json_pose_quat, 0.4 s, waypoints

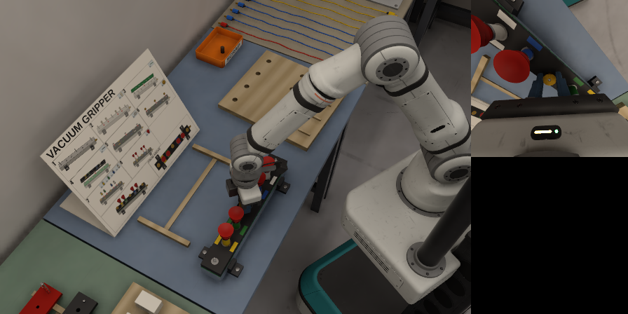R 292 419 78, 1 0 -100, -96 27 0, 25. Base. Camera -238 788 1177, 49 -32 -81, -54 -84 0
{"arm": {"position": [0.292, 0.419, 0.078], "rotation": [0.004, -0.604, 0.797, 0.000], "gripper": 0.025}, "base": [0.000, 0.000, 0.000]}

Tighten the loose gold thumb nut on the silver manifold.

{"arm": {"position": [0.292, 0.418, 0.079], "rotation": [0.002, -0.605, 0.796, -0.001], "gripper": 0.039}}
